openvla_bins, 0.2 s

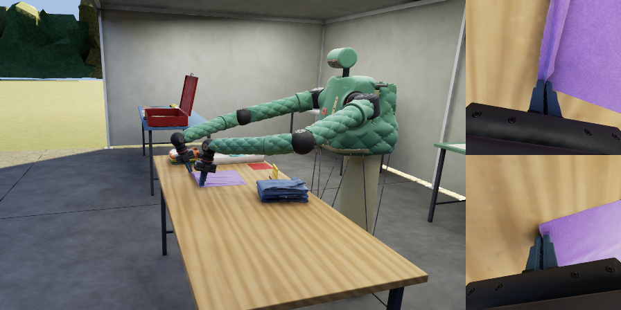R -259 94 2057, 30 89 33, 90 -38 19, 2. L -169 154 1843, -22 96 20, 93 15 34, 3. Base. Camera 644, 3 -97 -25

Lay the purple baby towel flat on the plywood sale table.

128 129 129 129 128 127 0 128 130 129 128 128 128 0 128 128 128
